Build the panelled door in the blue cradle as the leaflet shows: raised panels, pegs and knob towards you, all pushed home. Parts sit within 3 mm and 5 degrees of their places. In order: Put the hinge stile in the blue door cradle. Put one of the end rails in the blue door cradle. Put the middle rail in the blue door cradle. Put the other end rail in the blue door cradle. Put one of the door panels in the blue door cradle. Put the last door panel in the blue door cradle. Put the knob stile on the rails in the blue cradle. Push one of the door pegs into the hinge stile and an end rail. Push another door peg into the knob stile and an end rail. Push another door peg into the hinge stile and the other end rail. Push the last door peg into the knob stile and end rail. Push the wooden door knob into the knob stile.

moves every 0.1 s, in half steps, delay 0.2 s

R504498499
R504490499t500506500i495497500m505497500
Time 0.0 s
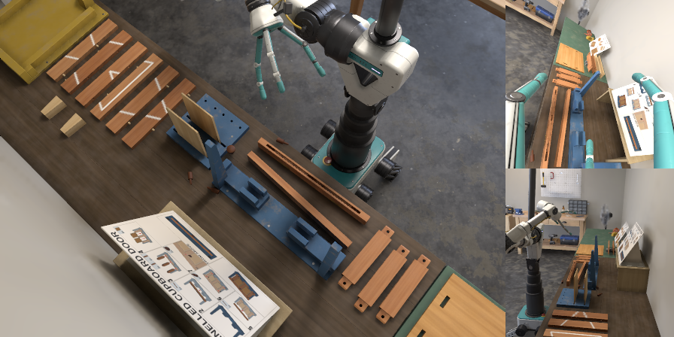C568 R506743403532549419410490458175t500404700i583548700m417548700e457751535

R504482499t500512500i490494500m510494500
R504480499t500512500i490494500m510494500
Rt500511500i491495500m509495500
R504492499t500511500i490495500m510495500
Rt500511500i491495500m509495500
Rt500511500i491495500m509495500
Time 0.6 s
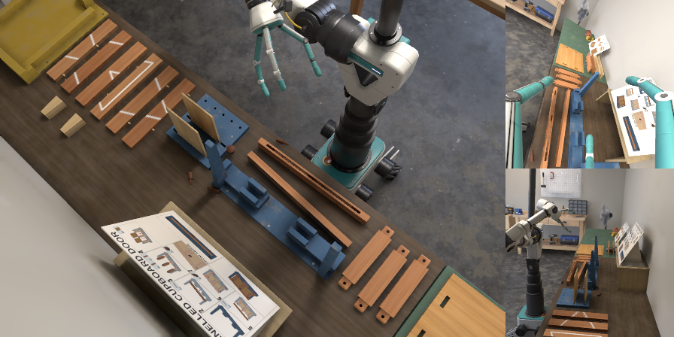C568 R506741403532549419410490458147t500420700i570540700m430540700e458748535

Rt500511500i491494500m509494500
Rt500511500i491494500m509494500
Rt500511500i490494500m510494500
R508496499t500511500i490495500m510495500
Rt500511500i490495500m510495500
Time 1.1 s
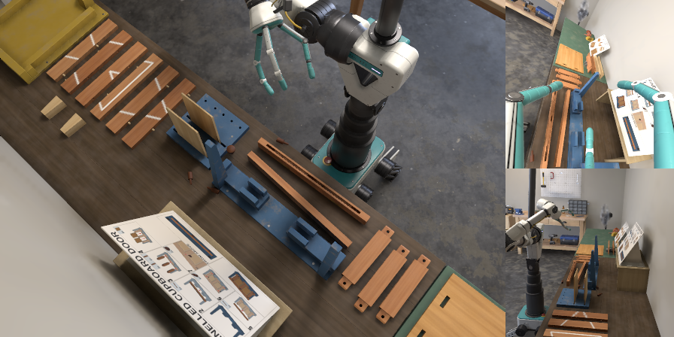C568 R506741403532549419410490458111t500439700i554531700m446531700e458748535

Rt500512500i490494500m510494500
Rt500512500i490494500m510494500
Rt500512500i490494500m510494500
Rt500512500i489494500m511494500
Rt500505500i490494500m510494500
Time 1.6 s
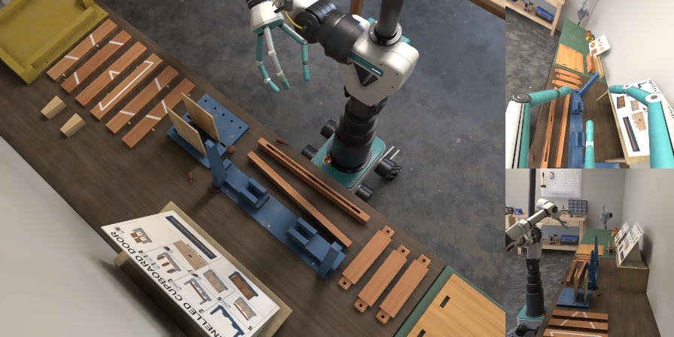C568 R507741403532549419410490458077t500457700i540523700m460523700e459748535

Rt500504500i495497500m505497500
R504496499t500505499i496497499m504497499
R504490499t500512497i488493496m512493496
R506480501t500499500i499500500m501500500e498498502
R506470501t500496501i503502501m497502501e501484506
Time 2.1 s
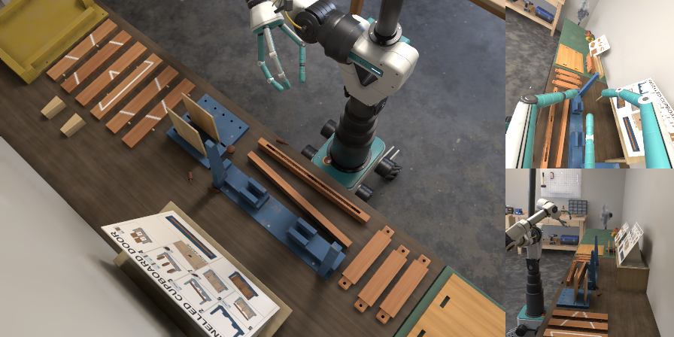C568 R507740403533549419410490458048t500470699i527515699m473515699e459747535

R506458501e503470508
R506448501e506460509
R504436499e507450509
R504438499e505452507
R504444499e503456508
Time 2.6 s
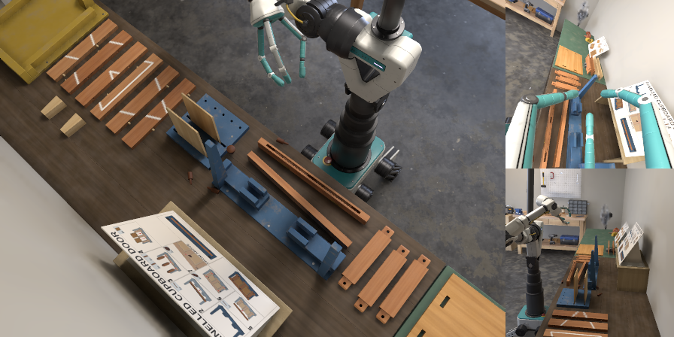C568 R507733404532549419410490458049t500469699i527516699m473516699e461737537

R504446499e501458508
R504444497e501458506
R504450497e499464504
R504450497e499466504
R504450499e499466504
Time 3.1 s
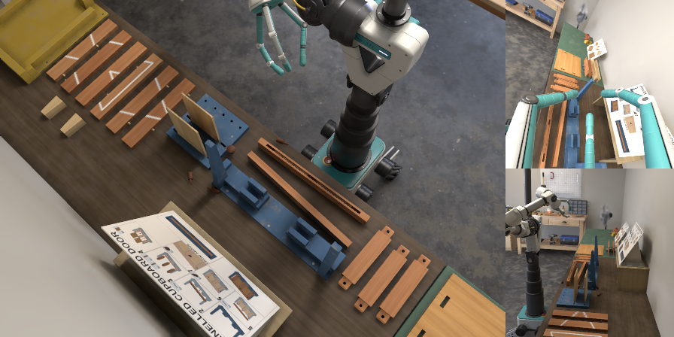C568 R507720404533549419410490458049t500469699i527516699m473516699e463724538

R504450499e499466504
R504450499e497468505
R504452499e496468503
R502448498e496466503
R504450497e496466503
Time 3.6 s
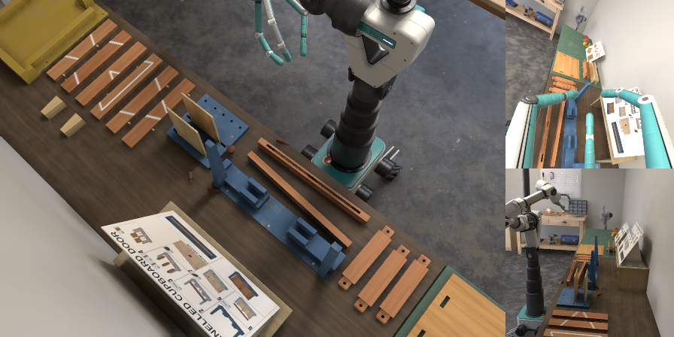C568 R507711404533549419410490458049t500469699i527516699m473516699e464715539

R504448497e496466503
R504450499e496468503
R504450499e494468503
R504448499e494468501
R504446497e494466501
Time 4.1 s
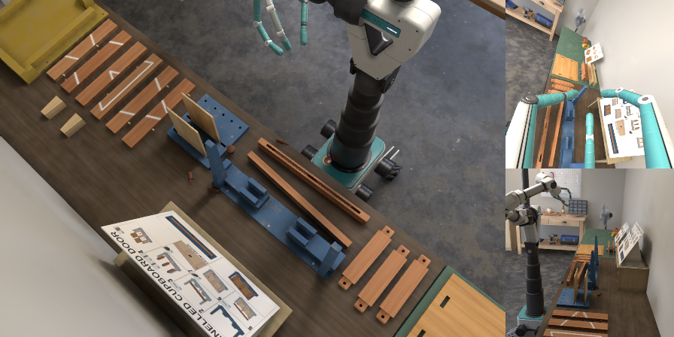C568 R507700404533549419410490458049t500469699i527516699m473516699e464701539

R504448497e494468501
R504446499e494468501
R504448499e492470501
R504452499e490474500
R504462499e490482500
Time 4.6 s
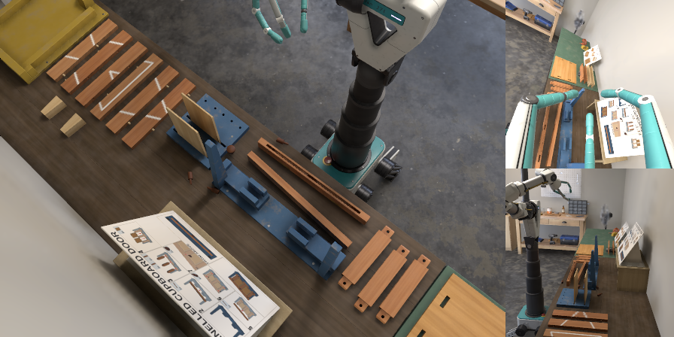C568 R507689403532549419410490458049t500469699i527516699m473516699e464690539

R504474499e490496500
hold
hold
hold
hold
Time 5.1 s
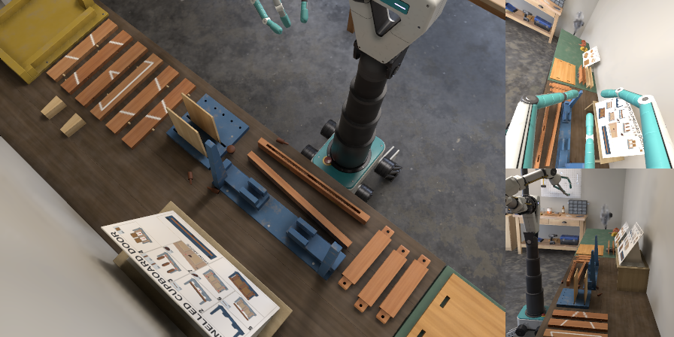C568 R507683404532549419410490458049t500469699i527516699m473516699e464685539

R506496497
R506496497499502494500
R507494495499502484500
R507490493500504472500
R507486491502506459500
R508482489502508447500
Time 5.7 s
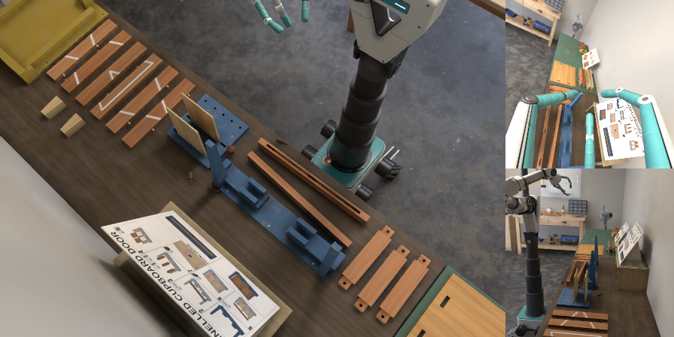C568 R507682403535546419409497459049t500469699i527516699m473516699e463687539

R506478485504510435500
R503474483506510420500
R495472479508510408500
R488470476512510397500
R478468473516510386500
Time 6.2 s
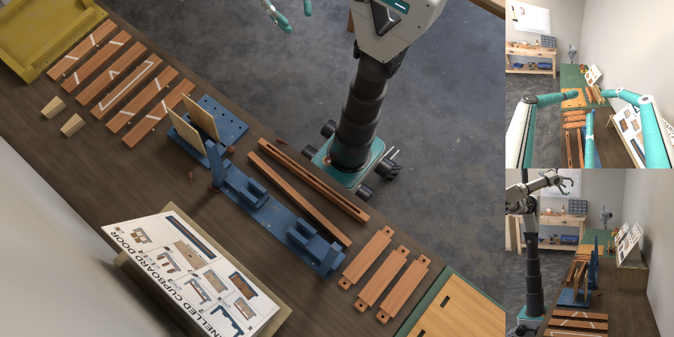C568 R508677400549528417417544466049t500469699i527516699m473516699e459697537

R467470469521508375500e478616477
R456476462525504364500e479628469
R442484454530500354500e481636458
R433500446536494346500e489632455
R425520435541488340500e496634452
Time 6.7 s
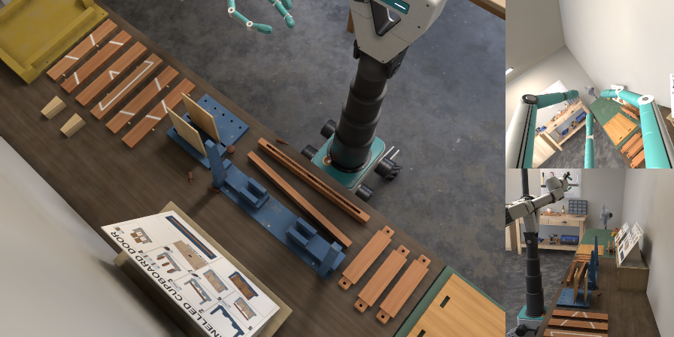C568 R500669394553491416488598482049t500469699i527516699m473516699e455718532

R423546425546484333500e506634450
R428574414552478328500e514634447
R438604404557472325500e522632446
R461632397561466322500
R495658391565460322500
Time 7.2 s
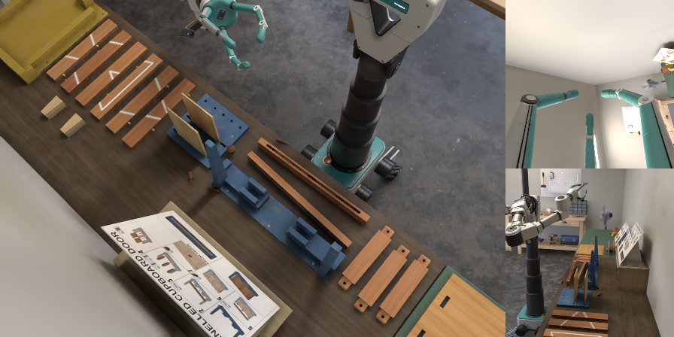C568 R482679378534464413589542518049t500469699i527516699m473516699e455746520

R533680389569456323500
R572692389576456326500e551608435
R599696397581458333500e550592433
R606690412588468350500
R591676435591480374500
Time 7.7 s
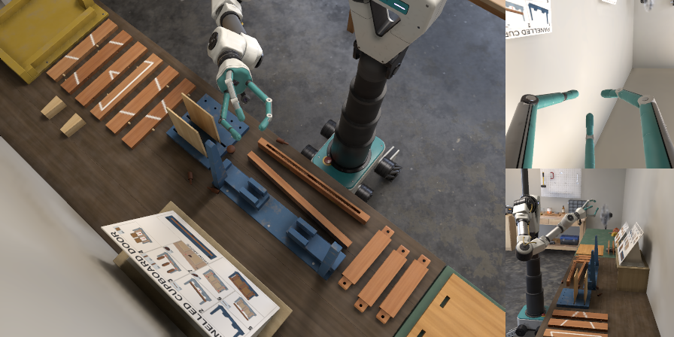C568 R487718353521478405547417530049t500469699i527516699m473516699e465773503

R569658461592492400500
R552642486589500421500
R545632505587506436500e496504464
R546622521585508446500e496504462
R548614533582508453500e496504462
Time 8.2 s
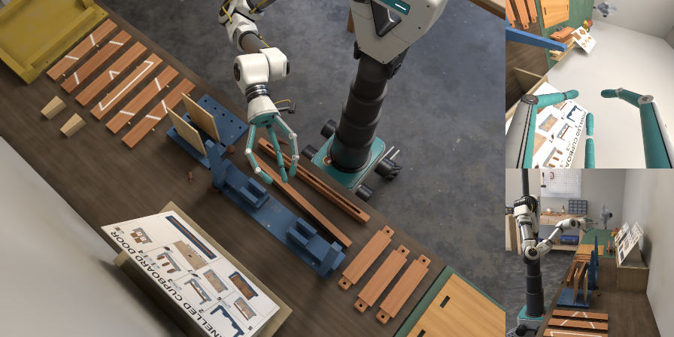C568 R501752345526518405476406476049t500469700i527516699m473516699e470780494

R550604545579510459500e496502462
R547592553574510466500e496502464
R544582562571512473500e497502466
R541570566568512479500e497500468
R535560567562510484500e497500468
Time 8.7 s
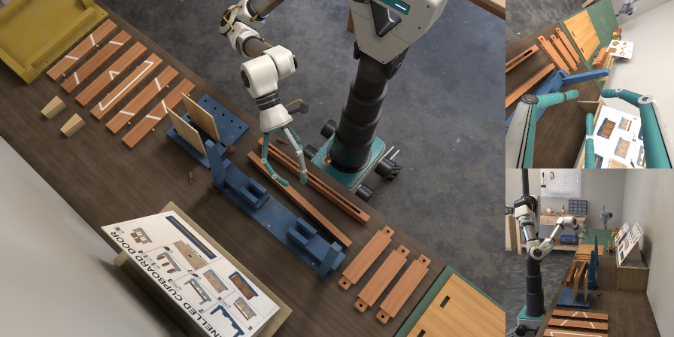C568 R511779354533558425447446435049t500469700i527516699m473516699e470782485

R529550566557510489500e500500472
R524542563549510492500e500500476
R519532558544508497500e499500478
R514526552538508498500e499498480
R511518545533506501500e498498484
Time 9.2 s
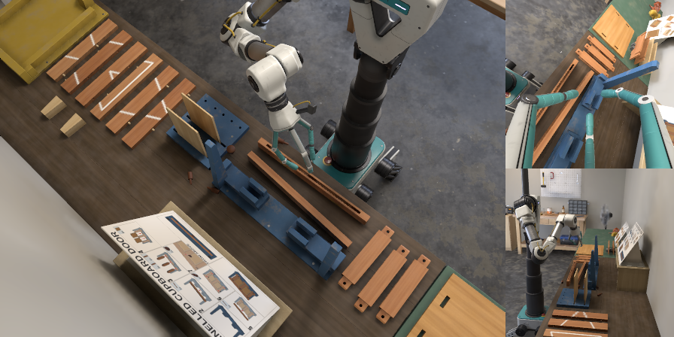C568 R518793372535582455436485424049t500469700i527516699m473516699e471783478

R508514537527504502500e498498488
R507508529520504501500e498498490
R505506521514502502500e499500496
R504502512508502501500
R503500506
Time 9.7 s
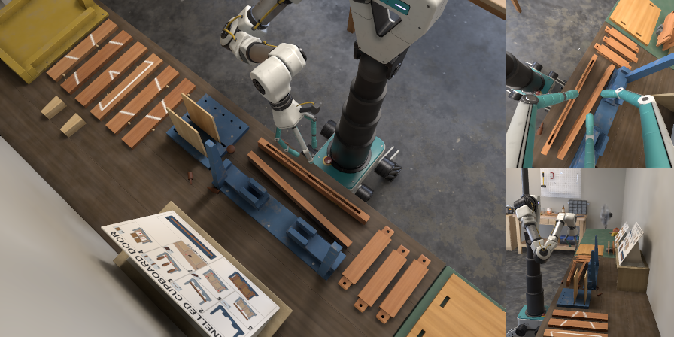C568 R519797381533589469434499425049t500469699i527516699m473516699e471783474

hold
hold
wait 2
B498504502
B493513506
B488524511
